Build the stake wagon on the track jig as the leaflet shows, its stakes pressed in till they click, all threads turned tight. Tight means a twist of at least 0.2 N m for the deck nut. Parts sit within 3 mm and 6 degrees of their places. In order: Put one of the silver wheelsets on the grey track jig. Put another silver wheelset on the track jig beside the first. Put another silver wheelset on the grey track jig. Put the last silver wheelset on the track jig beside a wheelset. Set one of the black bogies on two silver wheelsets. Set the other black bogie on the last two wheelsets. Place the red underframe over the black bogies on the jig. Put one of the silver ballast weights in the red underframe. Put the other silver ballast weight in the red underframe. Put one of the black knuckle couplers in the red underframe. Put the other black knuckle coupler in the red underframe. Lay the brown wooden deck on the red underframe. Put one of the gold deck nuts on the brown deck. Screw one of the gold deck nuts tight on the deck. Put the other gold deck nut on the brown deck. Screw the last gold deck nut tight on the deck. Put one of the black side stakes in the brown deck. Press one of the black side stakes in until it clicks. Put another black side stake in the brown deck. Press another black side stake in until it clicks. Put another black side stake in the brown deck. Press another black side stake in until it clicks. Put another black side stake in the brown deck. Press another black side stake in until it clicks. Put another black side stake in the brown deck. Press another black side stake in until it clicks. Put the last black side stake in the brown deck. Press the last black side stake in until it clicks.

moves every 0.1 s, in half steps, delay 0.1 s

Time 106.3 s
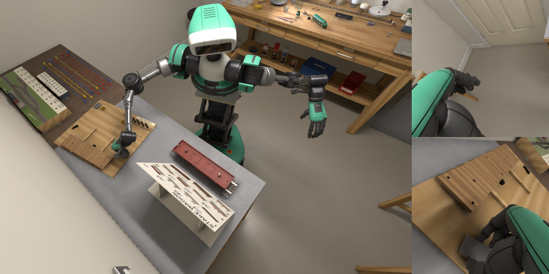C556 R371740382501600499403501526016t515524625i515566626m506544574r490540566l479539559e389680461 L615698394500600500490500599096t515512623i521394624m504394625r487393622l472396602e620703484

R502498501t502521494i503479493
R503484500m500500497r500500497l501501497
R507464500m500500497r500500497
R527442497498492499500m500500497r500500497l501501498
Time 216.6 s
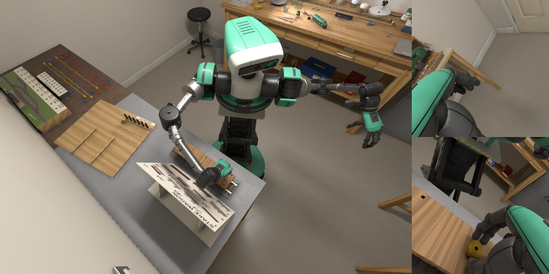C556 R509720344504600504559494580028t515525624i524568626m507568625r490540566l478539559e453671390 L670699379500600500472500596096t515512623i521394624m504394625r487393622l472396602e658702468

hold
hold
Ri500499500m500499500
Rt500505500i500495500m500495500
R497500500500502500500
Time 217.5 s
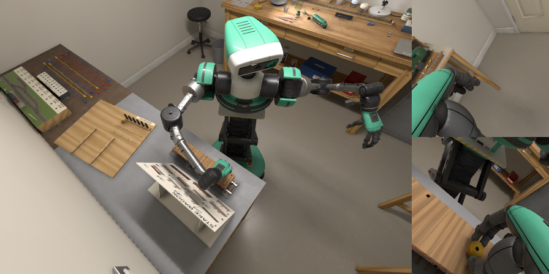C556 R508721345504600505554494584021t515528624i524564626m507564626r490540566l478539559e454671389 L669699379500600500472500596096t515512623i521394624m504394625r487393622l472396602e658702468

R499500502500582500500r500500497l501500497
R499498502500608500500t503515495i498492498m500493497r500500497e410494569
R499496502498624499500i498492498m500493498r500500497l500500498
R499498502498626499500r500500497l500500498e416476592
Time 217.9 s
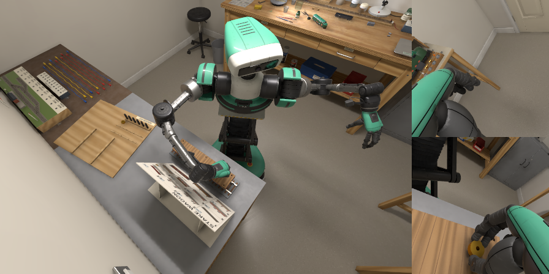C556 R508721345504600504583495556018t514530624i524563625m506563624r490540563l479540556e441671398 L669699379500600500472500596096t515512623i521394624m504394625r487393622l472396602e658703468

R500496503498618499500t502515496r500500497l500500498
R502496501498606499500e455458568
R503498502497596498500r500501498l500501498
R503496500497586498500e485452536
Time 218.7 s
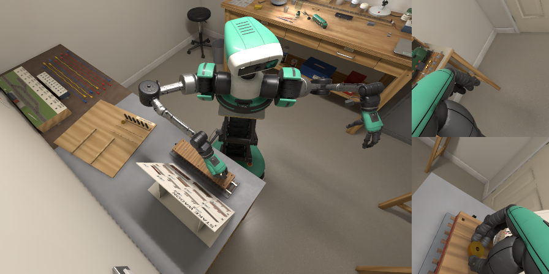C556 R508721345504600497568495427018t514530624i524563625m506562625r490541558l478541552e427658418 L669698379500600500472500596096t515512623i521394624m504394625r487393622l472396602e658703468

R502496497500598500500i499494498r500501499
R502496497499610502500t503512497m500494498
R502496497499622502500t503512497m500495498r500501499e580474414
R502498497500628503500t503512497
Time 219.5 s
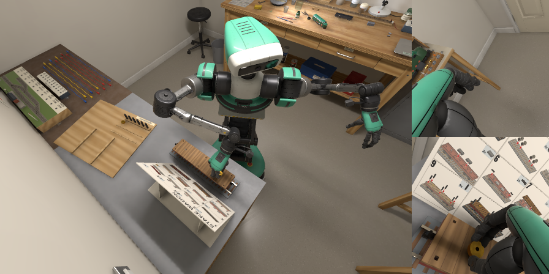C556 R508721344498600497425496434018t514529624i524563625m506563625r490543556l478542551e452652394 L669699379500600500472500596096t515512623i521394624m504394625r487393622l472396602e658703468

R501498498502618504500t503510497e606466471
R501498498502594501500i499496499
R500498500502564501500i499495498
R499498502502532501500t503511497i499494498m500494498
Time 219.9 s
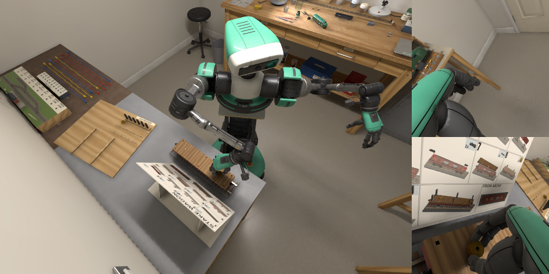C556 R508721344495600500400495506018t515530624i524563626m506563625r490543556l478542551e470647388 L670699379500600500472500596096t515512623i521394624m504394625r487393622l472396602e658703468

Rt503513497i499492498m500493498
Rt503515496i498492498m499493497
R502498501501500498500
Rt502513496i498493497m500494497
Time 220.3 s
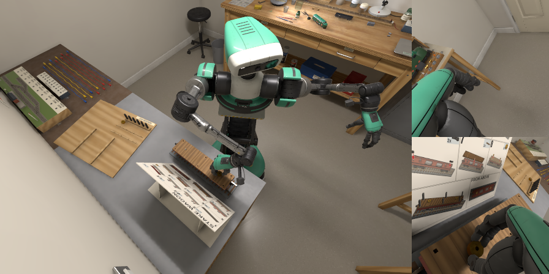C556 R508721344494600501402494520018t515530624i524563626m506563625r490543556l478542551e472649387 L669698379500600500472500596096t515512623i521394624m504394625r487393622l472396602e658703468

Rt501508498i499495499m500496499
R501498498499496502500t500502500i500498500m500499500
R501498498499488502500t500499500i501500500m500501500e506490502
R503498500499470502500t500499500i500501500m500501500
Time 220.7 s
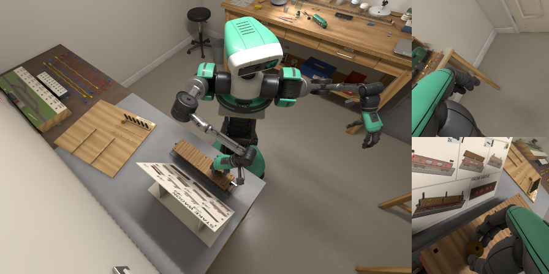C556 R508721344495600501402495520019t516530624i523564626m506563625r490543556l478542551e472649387 L669698379500600500472500596096t515512623i521394624m504394625r487393622l472396602e658703468

R502498501500448500500t500498500i500502500m500502500
R500500500500416500500t500498500i500502500m500502500
R499500502500388500500i500502500m500502500e438468537
R500498503500374500500m500502499
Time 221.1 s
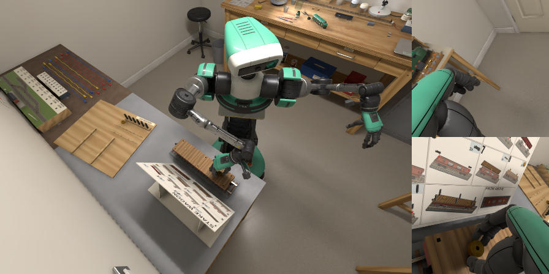C556 R508721344494600499401494485024t515527624i524567626m506566626r490543556l478542551e468645389 L670699379500600500472500596096t515512623i521394624m504394625r487393622l472396602e658703468

R499496504500372500500m500501499e406476561
R499498504500374500500t500499500i500501500r500499502l500499501
R498500503500374500500r500499504l501498503e392508578
R496502502501374498500i500500499l501498506
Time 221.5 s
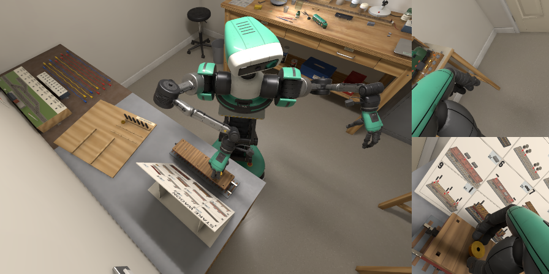C556 R508721344496600495448494415026t515527624i524568626m506568625r490542556l478542551e451641400 L670699379500600500472500596096t515512623i521394624m504394625r487393622l472396602e658703468

R496500502501378498500t500499500r500499506e409530581
R496500502501396498500e442518562
R496498499500416497500r500499505l500500502
R497498498500428497500r500500502l500500502
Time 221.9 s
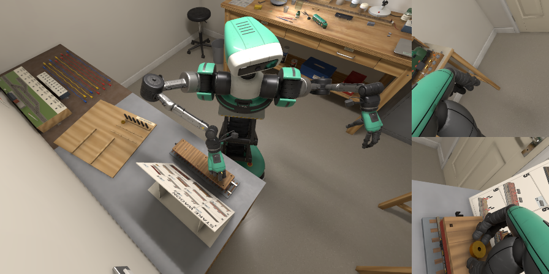C556 R508721345500600496519496402027t515526624i524568625m506568625r490541562l479540557e434645415 L669698379500600500472500596096t515512623i521394624m504394625r487393622l472396602e658703468

R498500496500432497500r500500502
R496500495501432498500e477554501
R496500495500432500500e473584493
R495502497500430500500e479596488
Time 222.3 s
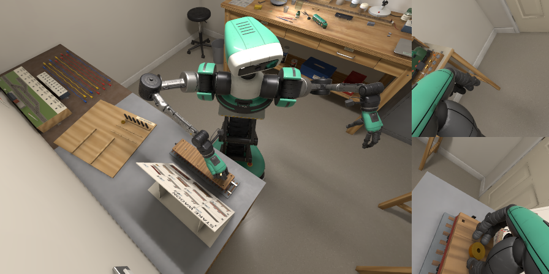C556 R508721344503600496568495427028t515526624i524568625m506568625r490540566l479540559e429650418 L670699379500600500472500596096t515512623i521394624m504394625r487393622l472396602e658703468

R495500497500418500500e499592470
R497502498503404500500l500499501e519584452
R498502499503390500500
R500504497503380500500
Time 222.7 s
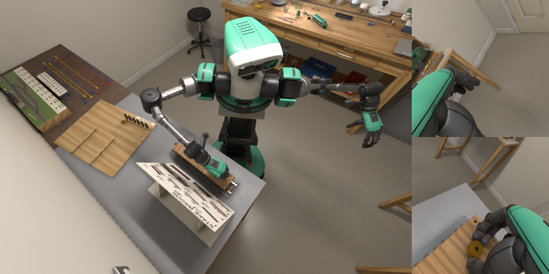C556 R508721344504600498597496475028t515525624i524568625m506568625r490540566l478539559e428668413 L669698379500600500472501596096t515512623i521394624m504394625r487393622l472396602e658703468

R502500497503372500500e587518407
R504500498502370501500
R504498498502386501500e600490424
R501498498502412501500
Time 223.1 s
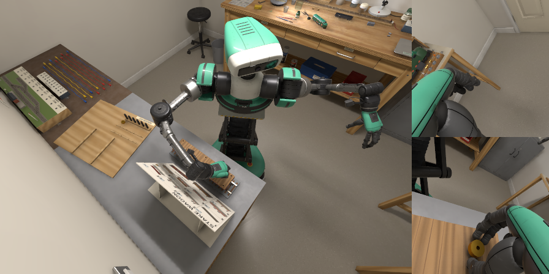C556 R508721344505600503583494556028t515525624i524568625m506568625r490540566l478539560e443674396 L669699379500600500472500596096t515512623i521394624m504394625r487393622l472396602e658703468

R498496499500444503500
R499500502500472503500
hold
hold
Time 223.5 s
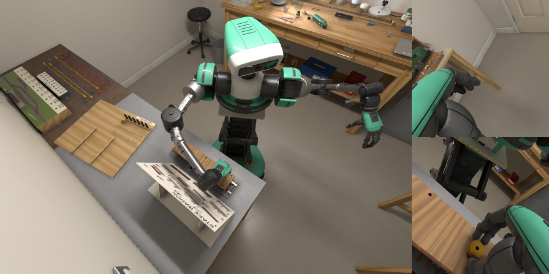C556 R508721344504600505551494586028t515525624i524568625m506568625r490540566l478539560e455673389 L670699379500600500472500596096t515512623i521394624m504394625r487393622l472396602e658703468

hold
Rt500502500i500498500m501498500
R500500500500502500500t500504500i500496500m501496500
R498500499500506500500t500504500
R497500500500510500500t500501500i500501500m499500500
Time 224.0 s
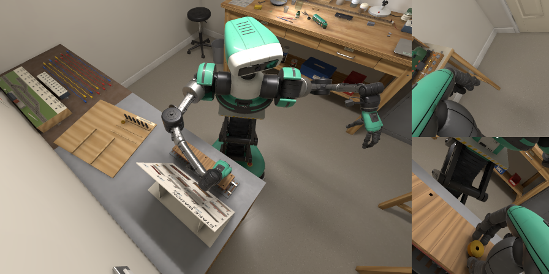C556 R508721344503600505551494586026t515526624i524567625m506567625r490540566l478539560e455672389 L669699379500600500472500596096t515512623i521394624m504394625r487393622l472396602e658703468

R499500502500528500500t500506498i499498499m499498499r500500499l501501499e475496514
R499500502500550500500t501512497i499495499m499495498r500500497l501500497
R499500502500582500500t501515495i499493498m500493497l501500497
R498500503498608499500i499493498m500494498r500500497l501500497e406496571
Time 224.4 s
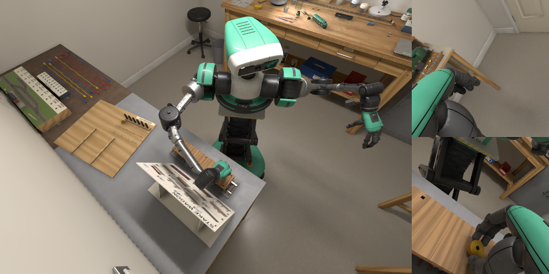C556 R508721344503600505566494575019t515530624i524565625m506565624r490540565l479539559e450672391 L670699379500600500472500596096t515512623i521394624m504394625r487393622l472396602e658703468

R498498503498624499500t502514496i499492498m500493498r500500497l501500497
R499498504498626499500e413480593
R502498504498616499500r500500497l500500498
R502498504498606499500t503514496l500500498e455460568
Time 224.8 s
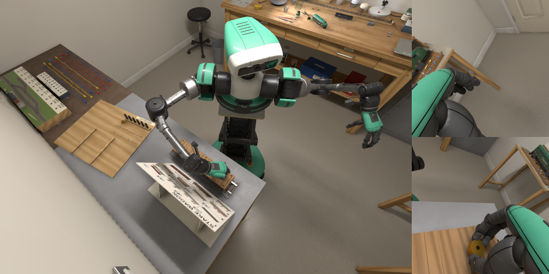C556 R507721344505600501600495506018t514531623i524564625m506564624r491540561l480539555e433671406 L669698379500600500472500596096t515512623i521394624m504394625r487393622l472396602e658703468

R503498502498596499500r499500497
R503496502498588499500m500494498r499501498l500501498e484452537
R503498502498582499500
R503498502500580500500e500478507 Le500500500
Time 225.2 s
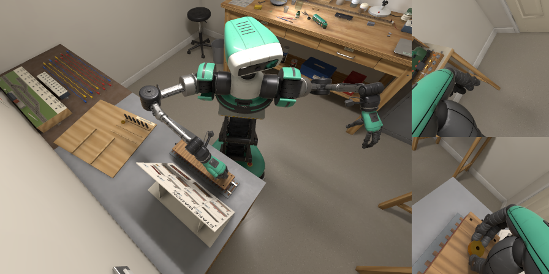C556 R507721344504600498581495442018t514531624i524564625m506563624r490540558l479539552e426663417 L669698379500600500472500596096t515512623i521394624m504394625r487393622l472396602e658703468

R503498502500584500500r500501499l500501499
R504498501499590502500
R504496501499598502500
R504498498499610502500t504514496r500501499l500501500
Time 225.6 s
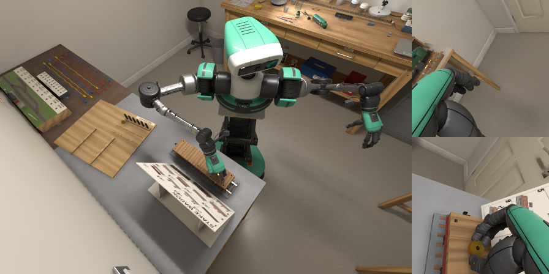C556 R508721345503600497536496407018t514531624i524564625m506564625r490541557l478541551e427659417 L669698379500600500472500596096t515512623i521394624m504394625r487393622l472396602e658703468

R504498498499622502500e583476409
R503498495499628504500
R503498495499630504500e611484407
R502498497502628504500e617486421
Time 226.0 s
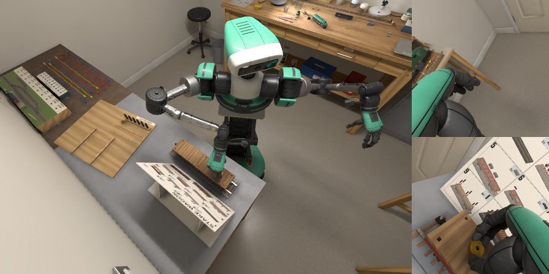C556 R508721345500600496459496409018t515531624i524564625m506563625r490542556l478542551e440656402 L669698379500600500472500596096t515512623i521394624m504394625r487393622l472396602e658703468

R501500498502628504500e622458441 Le500502500
R500500497502628504500e627438462
R500498497499618504500e608452475
R500498497500592503500
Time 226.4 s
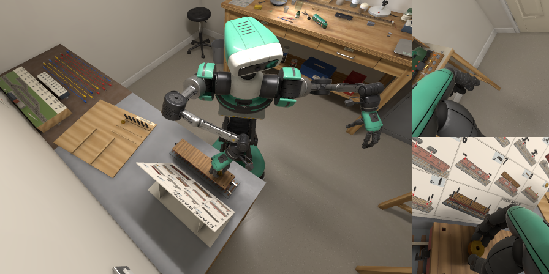C556 R508722345496600499404496473018t515531624i524564625m506563624r490542556l478542551e463649390 L669698379500600500472500596096t515512623i521394624m504394625r487393622l472396602e658703468

R500498497502560501500
R498498499502528501500
hold
Rt502509498i499495499m500497499r500501499
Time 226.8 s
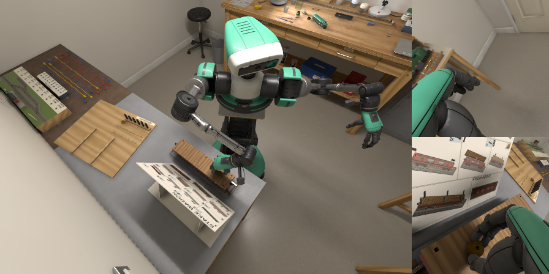C556 R508721345495600502402495519018t515531624i524564625m506563625r490542556l478542551e472649387 L669699379500600500472500596096t515512623i521394624m504394625r487393622l472396602e658703468

hold
Rt502508498i499496499
R498498499500498500500t501503499i500498499m500499499
R500498497499492502500t500500499i500500499m500500499r500499500
R500498497499476502500t500499500i500501500m500501500e498486506
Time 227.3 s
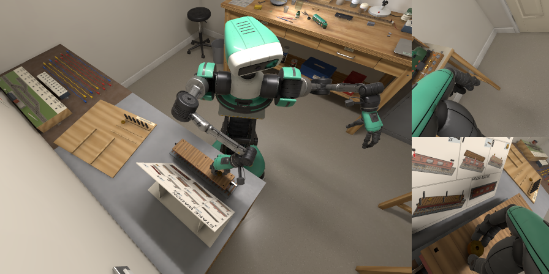C556 R508721345495600502402495519019t516530624i524565625m506564625r490543556l478542551e472649387 L669699379500600500472500596096t515512623i521394624m504394625r487393622l472396602e658703468

R500498500500458500500t500499500i500502500m500502500
R500498503500428500500t500498500i500502500m500502500
R500498503500402500500e451466532
R500498503500388500500m500501500
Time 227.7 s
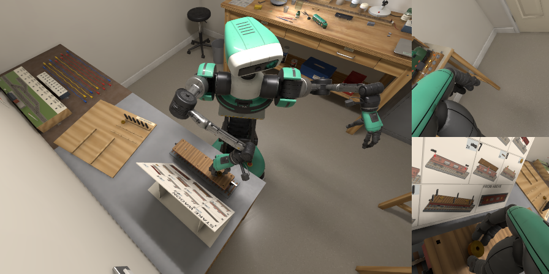C556 R508721344494600500401494491024t515528624i524567625m506566625r490542556l478542551e469645389 L670699379500600500472500596096t515512623i521394624m504394625r487393622l472396602e658703468

R500498503501384498500r500500501
R499500504501384498500t500499500r500499502l500499501e408488558
R498500503500384500500r500500503l500498502
R498500503498384499500r500499502e400512574
